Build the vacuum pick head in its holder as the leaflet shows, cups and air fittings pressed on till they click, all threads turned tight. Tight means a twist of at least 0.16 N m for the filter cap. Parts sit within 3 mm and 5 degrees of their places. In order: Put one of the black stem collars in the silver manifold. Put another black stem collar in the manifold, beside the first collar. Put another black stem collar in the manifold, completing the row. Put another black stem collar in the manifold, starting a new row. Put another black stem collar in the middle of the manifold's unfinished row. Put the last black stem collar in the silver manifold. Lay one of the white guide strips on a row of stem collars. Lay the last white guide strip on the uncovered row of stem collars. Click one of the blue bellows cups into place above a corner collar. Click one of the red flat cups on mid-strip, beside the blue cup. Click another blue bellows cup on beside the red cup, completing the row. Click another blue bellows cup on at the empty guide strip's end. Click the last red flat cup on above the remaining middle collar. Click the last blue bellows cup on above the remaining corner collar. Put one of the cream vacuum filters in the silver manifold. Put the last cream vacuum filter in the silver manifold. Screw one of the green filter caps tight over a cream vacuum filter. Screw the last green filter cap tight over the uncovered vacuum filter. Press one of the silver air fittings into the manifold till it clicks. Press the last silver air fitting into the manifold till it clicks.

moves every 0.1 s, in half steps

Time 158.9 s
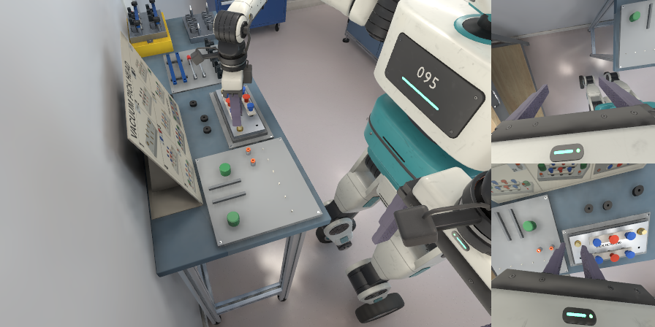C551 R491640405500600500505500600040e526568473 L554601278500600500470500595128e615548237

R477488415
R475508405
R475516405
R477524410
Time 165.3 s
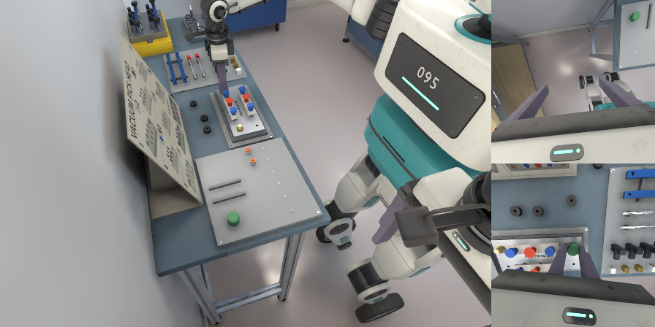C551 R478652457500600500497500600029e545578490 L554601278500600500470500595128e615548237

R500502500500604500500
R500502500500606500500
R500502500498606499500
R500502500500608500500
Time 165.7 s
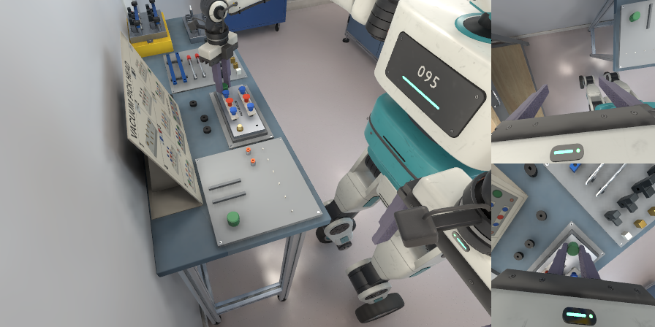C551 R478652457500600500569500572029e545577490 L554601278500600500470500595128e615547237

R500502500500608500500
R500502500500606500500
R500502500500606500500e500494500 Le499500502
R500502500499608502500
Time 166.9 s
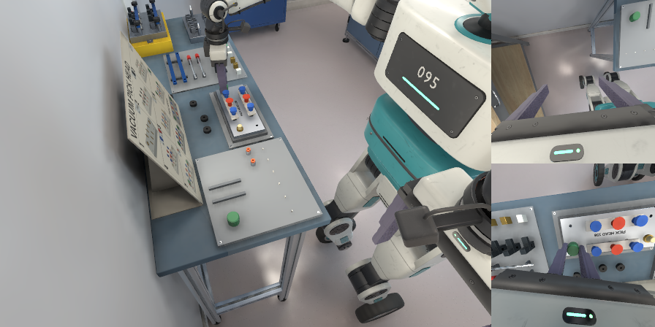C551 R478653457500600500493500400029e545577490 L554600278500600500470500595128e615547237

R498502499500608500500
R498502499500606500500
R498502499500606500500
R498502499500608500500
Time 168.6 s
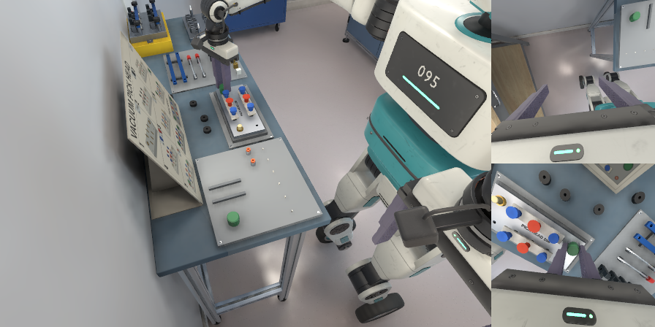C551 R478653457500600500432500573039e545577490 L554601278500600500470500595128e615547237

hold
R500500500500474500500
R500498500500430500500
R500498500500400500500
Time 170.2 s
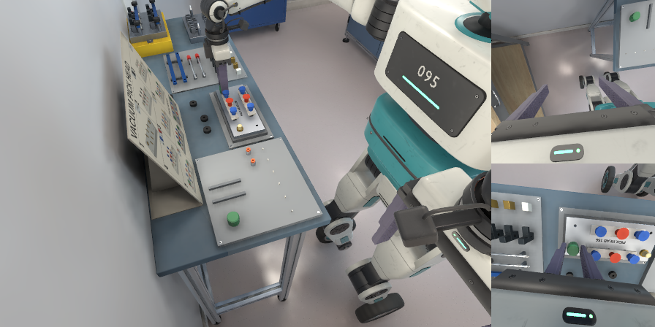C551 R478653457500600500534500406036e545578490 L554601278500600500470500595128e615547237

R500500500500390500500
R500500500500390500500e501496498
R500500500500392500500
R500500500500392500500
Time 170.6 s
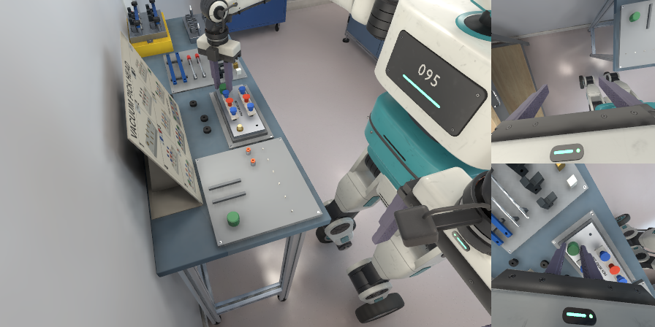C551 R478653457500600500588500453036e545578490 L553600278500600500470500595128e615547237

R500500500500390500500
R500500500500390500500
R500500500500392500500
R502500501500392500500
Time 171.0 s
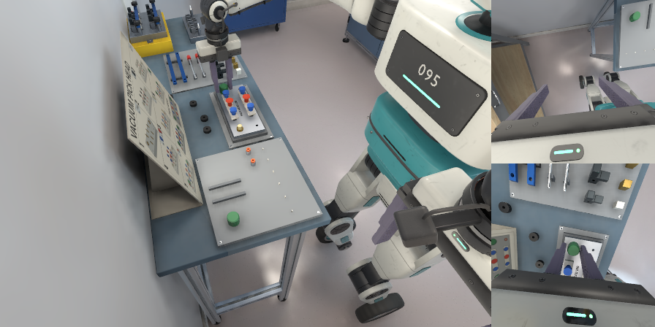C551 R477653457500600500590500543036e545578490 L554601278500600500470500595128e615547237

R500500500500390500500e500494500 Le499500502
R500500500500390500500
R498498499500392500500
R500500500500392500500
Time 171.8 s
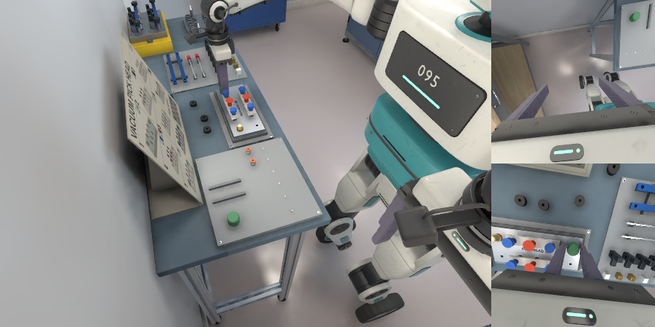C551 R478653457500600500471500596036e545578490 L554601278500600500470500595128e615547237

hold
R500500500500500500485
hold
hold
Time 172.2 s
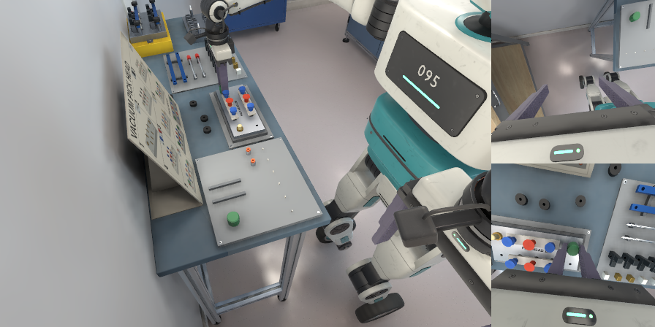C551 R478653457500600500470500595029e545578490 L554601278500600500470500595128e615547237

hold
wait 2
R500500500500526500500
R500500500500570500500
R500500500500600500500
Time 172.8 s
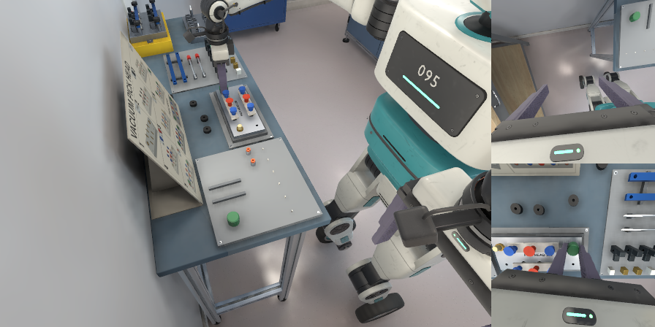C551 R478653457500600500494500600029e545578490 L554601278500600500470500595128e615547237

R500500500500608500500e498494499 Le500502500
R500500500500608500500
R500500500500608500500
R500500500500610500500
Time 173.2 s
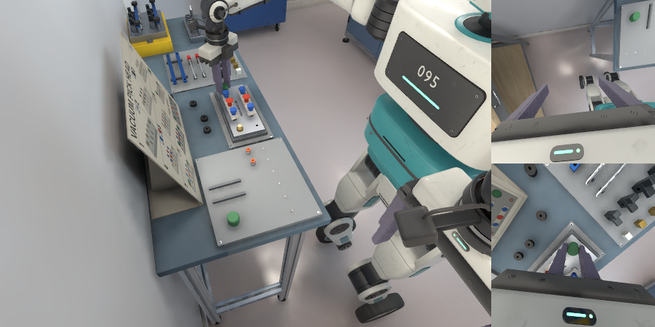C551 R478653457500600500569500572029e545578490 L554601278500600500470500595128e615547237

R500500500500610500500
R500500500500610500500
R500500500500610500500
R500500500500610500500
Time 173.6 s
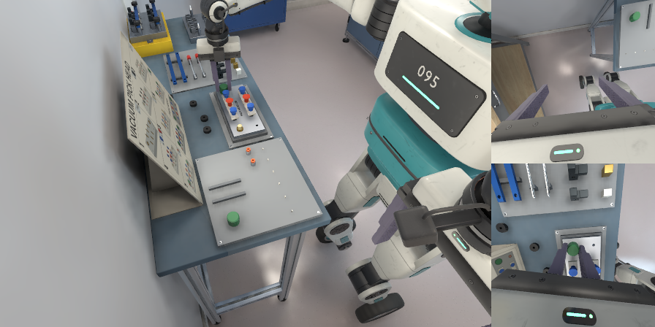C551 R478653457500600500600500497029e545578490 L554601278500600500470500595128e615547237

R500500500500608500500e501496498
R498500499500608500500
R498500499500610500500
R498500499500610500500
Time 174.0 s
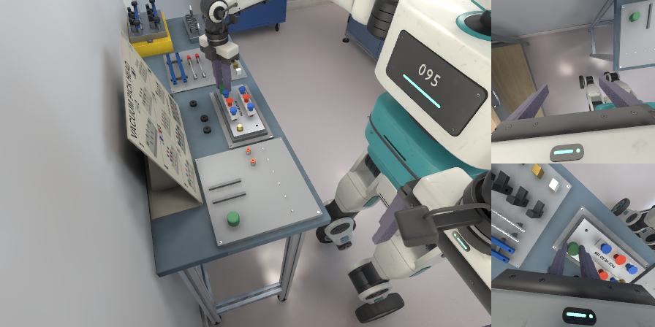C551 R478653457500600500565500424029e545578489 L554601278500600500470500595128e615547237

R498500499500610500500
R498500499499610502500
R498500499499608502500
R498500499500608500500e500494500 Le499500502
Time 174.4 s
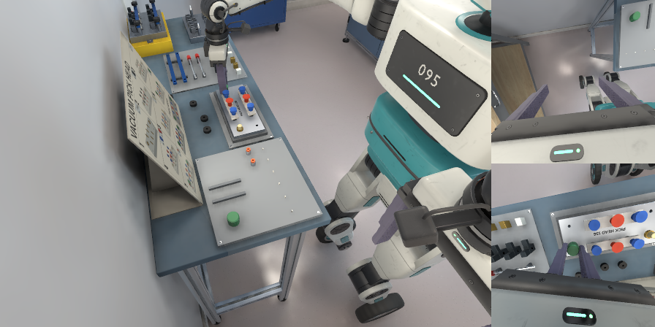C551 R478653457500600500488500401029e545578490 L554601278500600500470500595128e615547237

R498500499500610500500
R498500499500610500500
R500500500500610500500
R500500500500610500500
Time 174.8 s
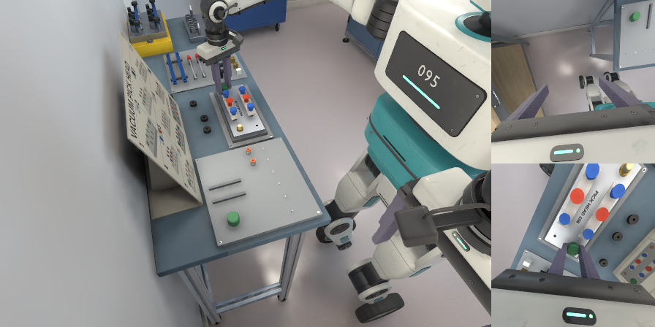C551 R478653457500600500418500443029e545578490 L554601278500600500470500595128e615547237

R500500500500608500500
R500500500500608500500
R500500500500610500500
R500500500500610500500e498494499 Le500502500
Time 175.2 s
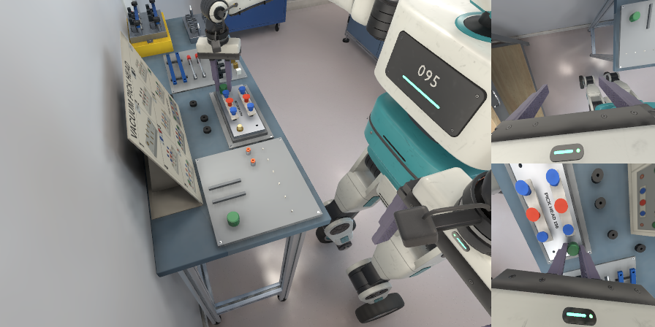C551 R478653456500600500402500522029e545578490 L554601278500600500470500595128e615547237

R500500500500610500500
R500500500500584500500
R500500500500540500500
hold
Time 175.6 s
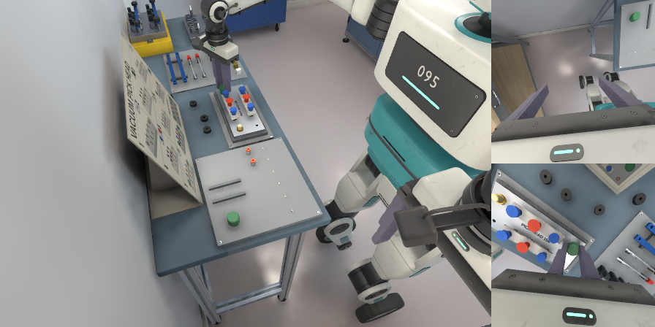C551 R478653457500600500430500572029e545578490 L553601278500600500470500595128e615547237

hold
R500500500500500500510
R500500500500500500507
hold
hold
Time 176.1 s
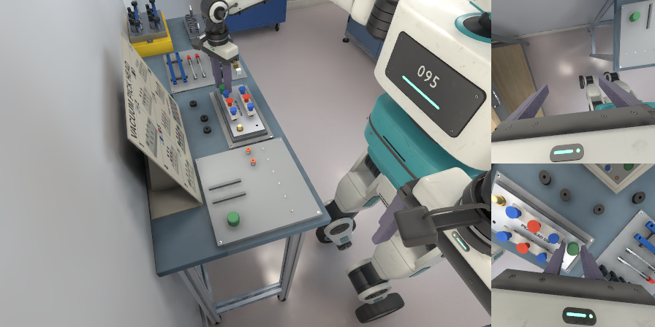C551 R478653457500600500432500573039e545578490 L554601278500600500470500595128e615547237

hold
hold
R500500500500492500500
R500500500500454500500
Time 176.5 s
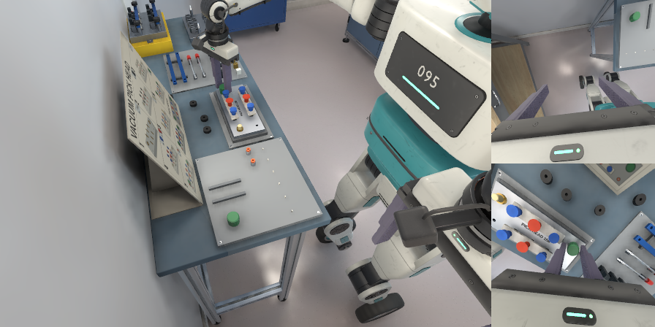C551 R478653456500600500427500568036e545578490 L554601278500600500470500595128e615547237

R500500500500412500500
R500500500500394500500
R500500500500392500500
R500500500500392500500
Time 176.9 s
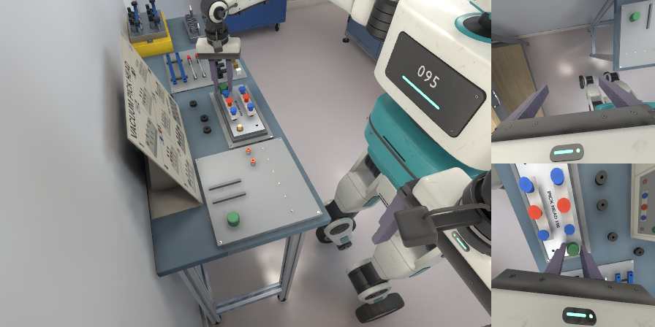C551 R478653456500600500400500496036e545578490 L554601278500600500470500595128e615547237

R500500500500390500500e501496498
R500500500500390500500
R500500500499392502500
R499500502499392502500
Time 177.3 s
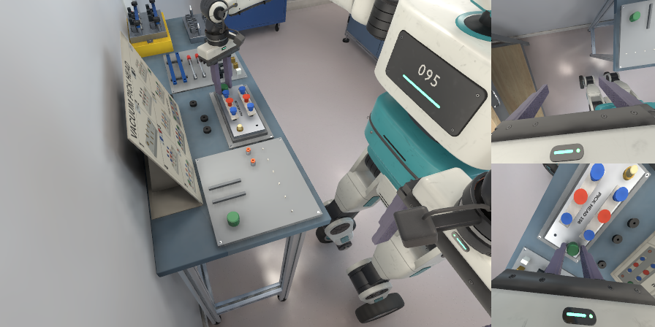C551 R478653456500600500428500430036e545578490 L554601278500600500470500595128e615547237

R499500502500390500500
R500500500502390501500
R501500498500390500500
R500500500500392500500e500494500 Le499500502
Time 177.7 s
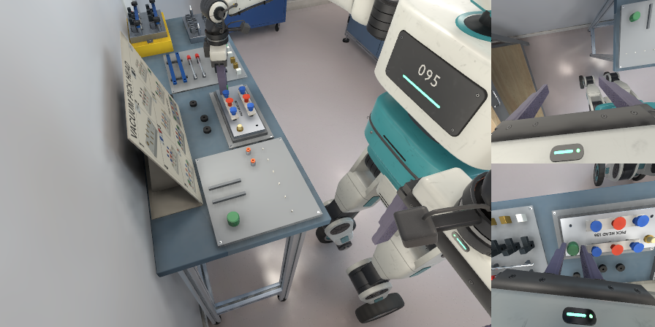C551 R478653457500600500514500401036e545578490 L554601278500600500470500595128e615547237

R500500500500392500500
R500498500500390500500
R502502501500390500500
R500500500500392500500
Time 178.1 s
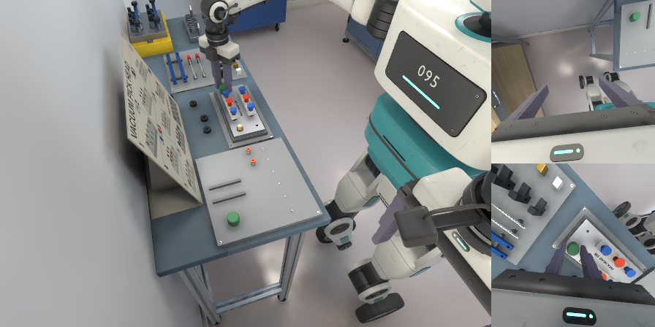C551 R478653457500600500583500444036e545578490 L554601278500600500470500595128e615547237

R500500500500392500500
R500500500500390500500
R500500500500390500500
R500500500500392500500e498494499 Le500502500
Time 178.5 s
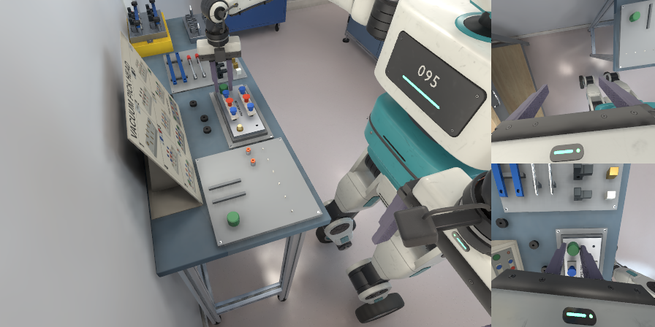C551 R478653457500600500599500513036e545578490 L554601278500600500470500595128e615547237

R500500500500392500500
R498498499500390500500
R500502500501390498500
R500500500500392500500
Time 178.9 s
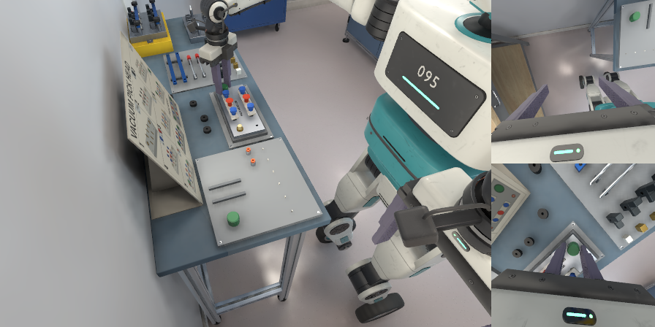C551 R477653456500600500548500588036e545578489 L554601278500600500470500595128e615547237

R500500500500392500500
R500500500500390500500
R500500500500398500500
R500500500500438500500
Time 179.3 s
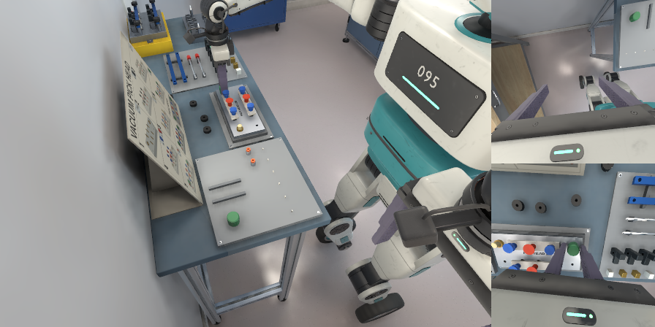C551 R478653456500600500474501597036e545578490 L553601278500600500470500595128e615547237

R499500502500478500500
hold
R500500500502500501485
hold
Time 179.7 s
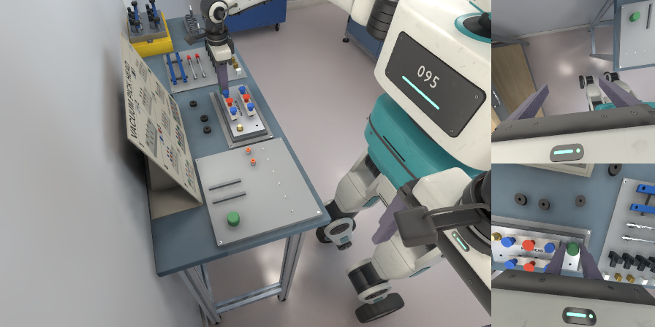C551 R477653457500600500470500595036e545578490 L554601278500600500470500595128e615547237

hold
hold
hold
hold
R500500500498508499500
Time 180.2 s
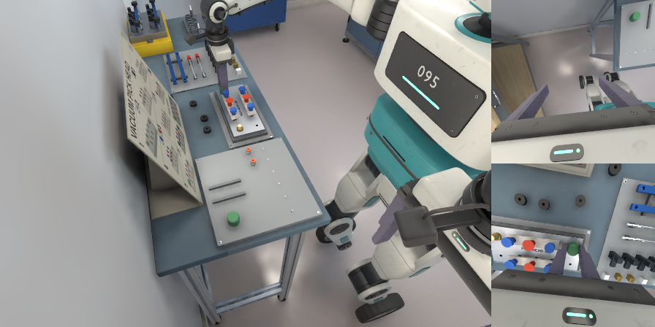C551 R478653457500600500470500595029e545578490 L554601278500600500470500595128e615547237

R500500500498546499500
R500500500500588500500e503494499
R500500500500606500500
R500500500500610500500
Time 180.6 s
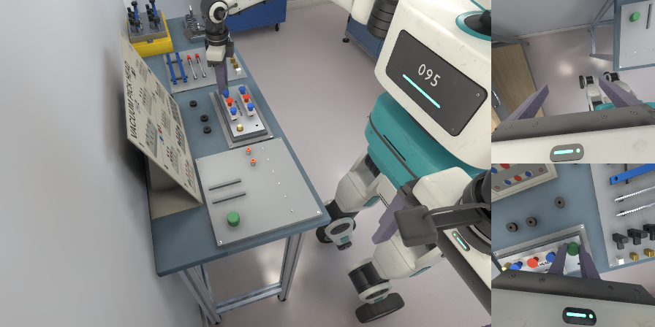C551 R478653457500600500525500597029e545578489 L554600278500600500470500595128e615546237

R500500500500610500500
R500500500500608500500
R500500500499608502500
R501500498499610502500
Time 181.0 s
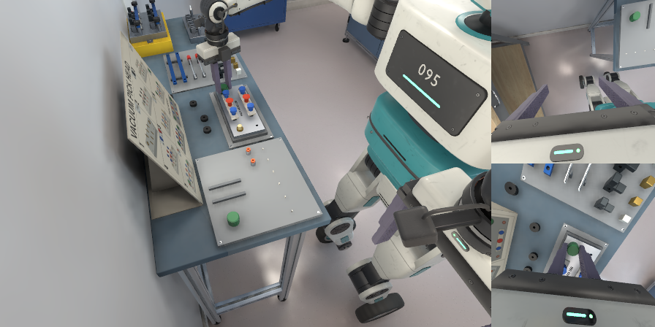C551 R478653457500600500588500547029e545578490 L554601278500600500470500595128e615546237

R501500498500610500500e500494500 Le499500502
R501500498500610500500
R501500498500610500500
R500500500500608500500
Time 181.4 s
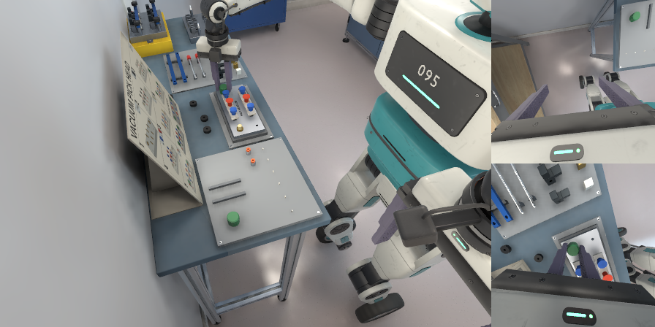C551 R478653457500600500597500476029e545578489 L553601278500600500470500595128e615547237

R498500499500608500500
R498500499500610500500
R498500499499610502500
R498500499500610500500
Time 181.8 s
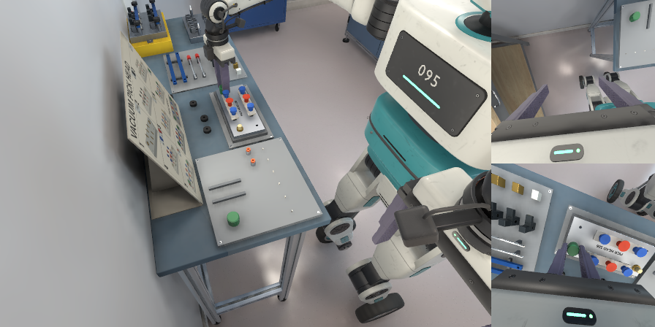C551 R478653457500600500538500408029e545578490 L554601278500600500470500595128e615547237

R498500499500610500500
R498500499500608500500e500494500 Le499500502
R498500499500608500500
R498500499502610501500
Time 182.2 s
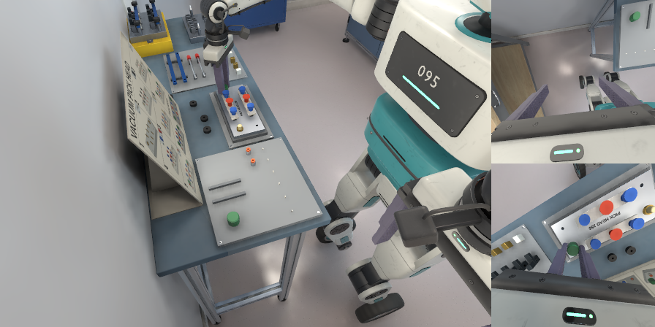C551 R478653457501600500467500406029e545578489 L554601278500600500470500595128e615547237

R498500499502610501500
R500500500500610500500
R500500500500610500500
R500500500500608500500
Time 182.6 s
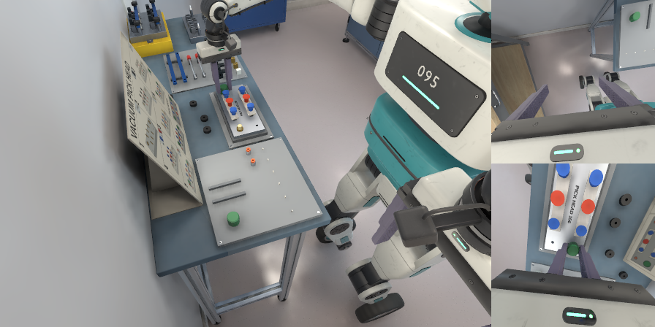C551 R478653456500600500404500471029e545578490 L553601278500600500470500595128e615547237

R500500500500608500500
R500500500500610500500e498494499 Le500500500
R500500500501610498500
R500500500500602500500
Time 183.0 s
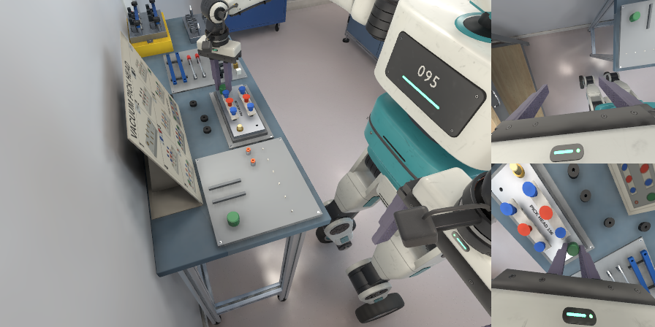C551 R478653456500600500414500551029e545578490 L554601278500600500470500595128e615547237

R500500500500562500500
R500500500500522500500
R500500500500504500500
hold
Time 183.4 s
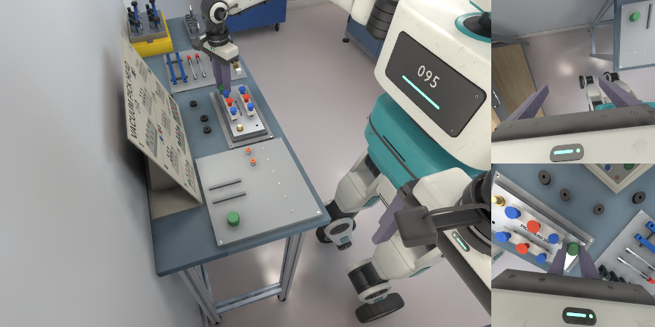C551 R478653456500600500432500573029e545578490 L554601278500600500470500595128e615547237

R500500500500500500510
R500500500500500500507
hold
hold
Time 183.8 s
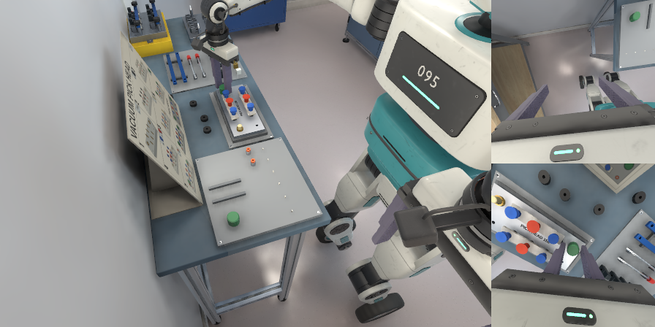C551 R478653456500600500432500573039e545578490 L554601278500600500470500595128e615547237

R500500500500494500500
R500500500500460500500
R500500500500426500500
R500500500500412500500
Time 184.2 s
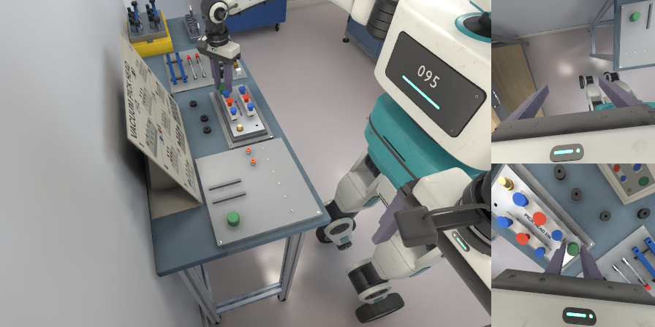C551 R478653456500600500418500557036e545578490 L554601278500600500470500595128e615547237

R500500500500410500500
R502500501500408500500
R500500500500408500500
R500500500500408500500e498494499 Le500500500
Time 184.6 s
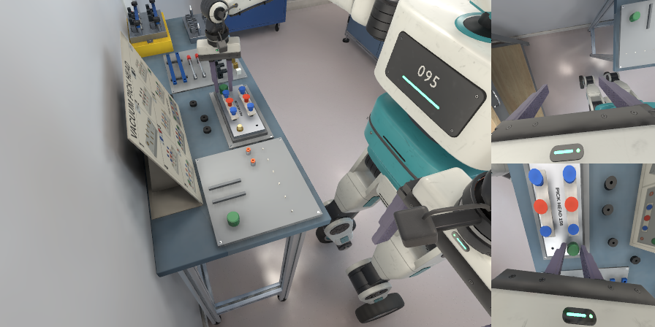C551 R478653456500600500400500492036e545578490 L554601278500600500470500595128e615547237

R500500500500408500500
R500500500500408500500
R500502500500408500500
R499500502500410500500
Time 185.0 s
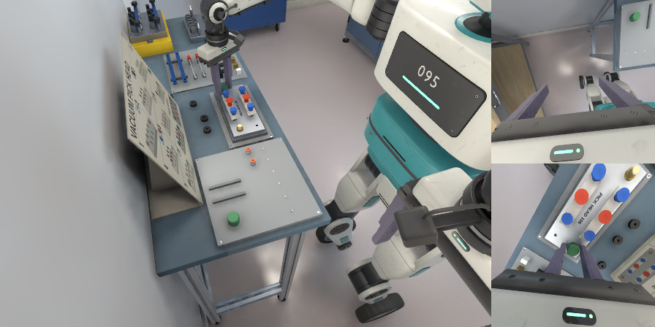C551 R478654456500600500436500423036e544578489 L554601278500600500470500595128e615547237

R499498502499416502500
R500500500499448502500
R500500500500482500500
R500500500
